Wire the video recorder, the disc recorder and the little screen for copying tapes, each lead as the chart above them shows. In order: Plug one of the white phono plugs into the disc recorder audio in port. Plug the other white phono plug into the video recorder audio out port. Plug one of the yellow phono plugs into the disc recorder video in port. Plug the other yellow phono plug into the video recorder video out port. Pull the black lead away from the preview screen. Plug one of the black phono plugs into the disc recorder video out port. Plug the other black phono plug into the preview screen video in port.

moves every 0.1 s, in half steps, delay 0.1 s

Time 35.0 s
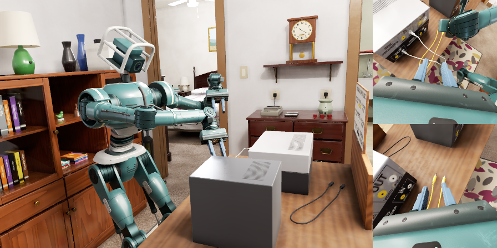C511 R529598534515573433402500479033e458550531 L538559605501572431400500499033e523568698

R489536480500522500500
R493518489
R498506499
hold
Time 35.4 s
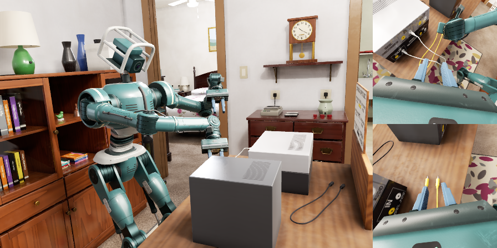C511 R526606530503572431400500495033e459554533 L538559605501572431400500499033e523568698

hold
R499514488500510500500
R500532475500522500500
R500542469498526501500
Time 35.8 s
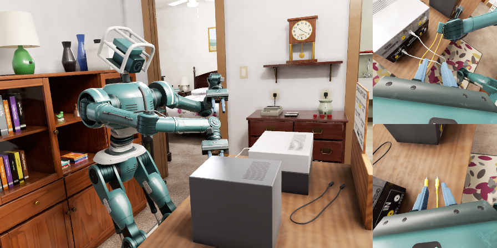C511 R526608528500572431400500500033e459555534 L538559605501572431400500499033e523568698

R498544469498526501500
R497544474499522498500
R496546478499516498500
R498540486
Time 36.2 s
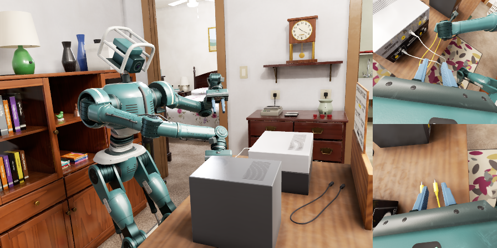C511 R526618522488572431402500518033e461560541 L538559605501572431400500499033e523568698

R500530492500502500500
R499516496
R499508498
R499508498502498499467
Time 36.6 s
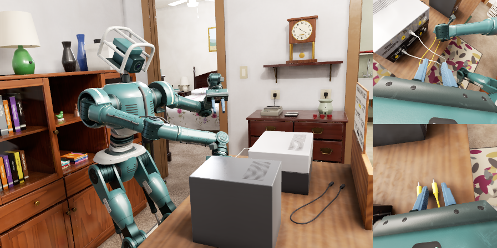C511 R525622521486571431402500520033e462563545 L538559605501572431400500499033e523568699

hold
hold
hold
hold
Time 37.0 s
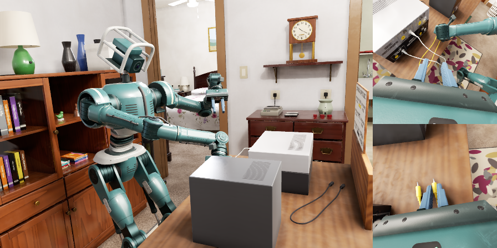C511 R525622521486572431402500520011e461563545 L538559605501572431400500499033e523568699

hold
R504490499 L500510485
R503460505500498500500 L499524459500498500500
R497440503500490500500 L497538435
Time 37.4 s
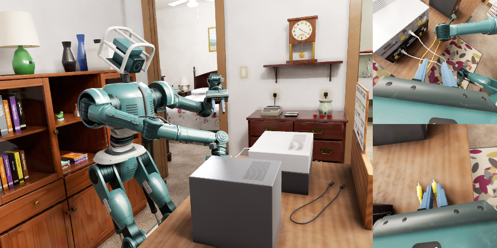C511 R525621521487572432402500519011e461562544 L538560603501572431400500498033e523569698

R486444495500478500500 L496546422500496500500
R477460483500470500500 L498552416
R474476480500466500500 L497552412498496499500
R474484478500464500500 L497552412498496499500
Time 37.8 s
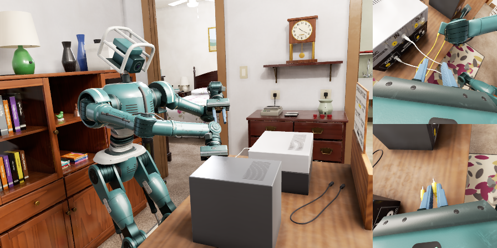C511 R522610519499572430400501502011e457556530 L537571586502573431400500496033e527575686

R474488478501464502500 L497554412500496500500
R475488476501464502500 L497554410500496500500
R474488478500464500500 L497554412499494498500
R474488478498466501500 L497554412
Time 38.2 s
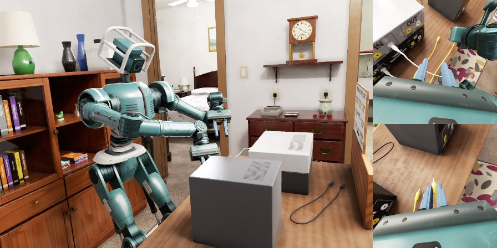C511 R516608515517572433403500475011e446553515 L537582567504572431400500493033e528582670

R474488480498466501500 L497554412498496501500
R474488480500464500500 L499554411498496501500
R474486480500464500500 L499554411499494498500
R474488480500466500500 L498554414499494498500
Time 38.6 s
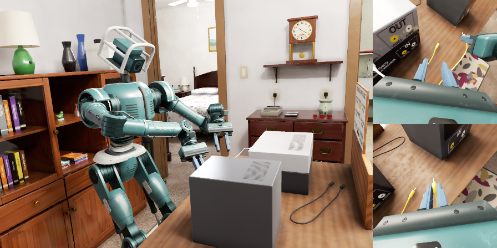C511 R511605511535571439413500450011e433549504 L536594548507572431400500490033e526587655

R472490480500466500500 L499552418
R472488480500464500500 L500546428498496501500
R472486480500464500500 L499536442
R473488482501464502500 L499524463
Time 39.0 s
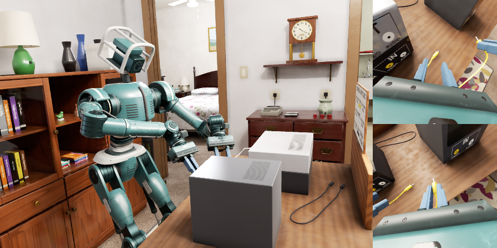C511 R505602507549571450429500430011e418546496 L536604531509572431401500487033e521590641

R473488482501464502500 L500510484
R473488482500466500500e426482485 L501502496500498500500
R471488483500466500500e427480488
R473488482500466500500e430484492
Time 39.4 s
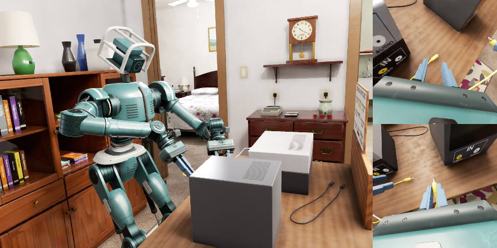C511 R499600503560572465450500414011e401543492 L535606528509572431401500486033e520590637

R473488484500468500500e435486497 Le496506499
R476490486500472500500e449488501
R480492489500476500500e457492501
R487492491499484498500e469492502 L500498500
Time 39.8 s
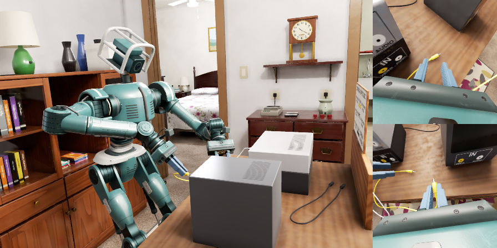C511 R493598500566572479470500404011e388540491 L536607528509572431401500486033e519591636

hold
R498502501500498500500
hold
R500500500
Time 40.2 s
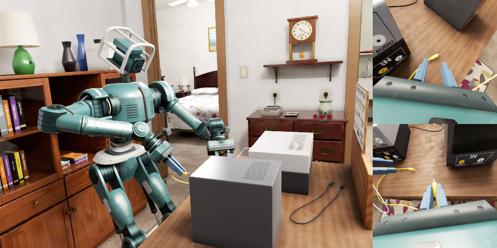C511 R492597499568571483476500403011e384539491 L536606528509572431401500486033e519591636

hold
L501502498500502500500
L504516484499510498500
L504530470499518498500
L506540459500522500500
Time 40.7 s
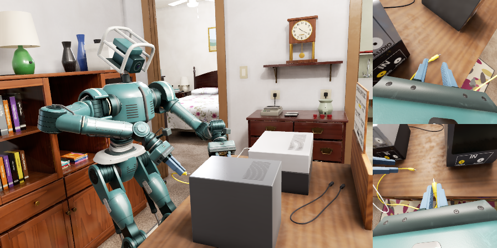C511 R492597499568571483475500403011e384539491 L536609526507572431400500491033e519590636

L506542459500522500500
L504542468500516500500
L503540479500510500500
L502534485
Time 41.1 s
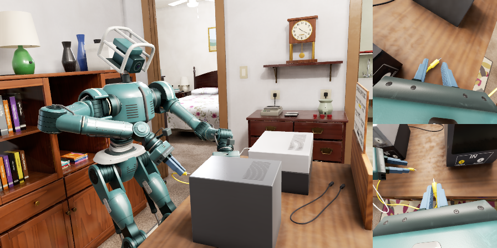C511 R492597499568571483475500403011e384539491 L537618518497572431400500505033e518588628

L499526490499502498500
L499516498
L500506500
hold
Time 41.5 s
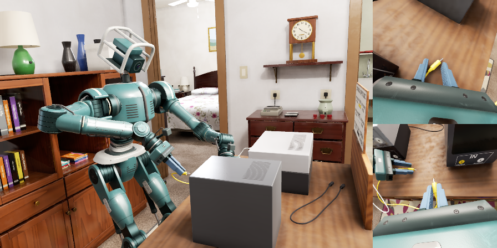C511 R492597499568571483475500403011e384538491 L537621516496572430400501507033e516588626

L500506500502500499467
hold
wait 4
L506506500500498500500
L504506501
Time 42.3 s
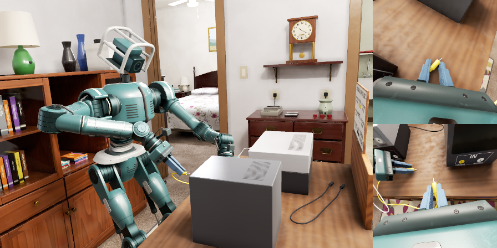C511 R492597499568571483475500403011e384539491 L536621516496572431400501507017e516588626

hold
hold
L502500501
L501472504
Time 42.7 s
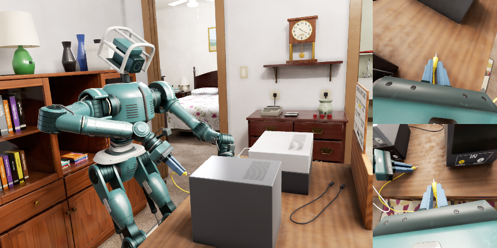C511 R492597499568571483475500403011e384539491 L537621516496571430400501506011e516588626

L495438505500496500500
L478410512500488500500
L466404519501480502500e509496512
L475400523501474502500
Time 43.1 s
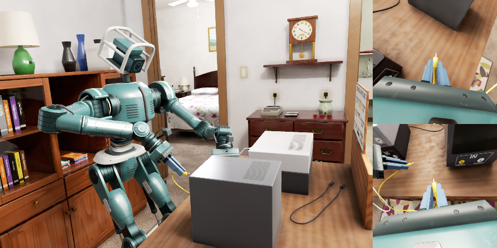C511 R492597499568571483476500403011e384539491 L535610518499572430400501502011e519586628

L494398524500474500500
L519396524500478500500
L539398521500482500500
L550404518500484500500
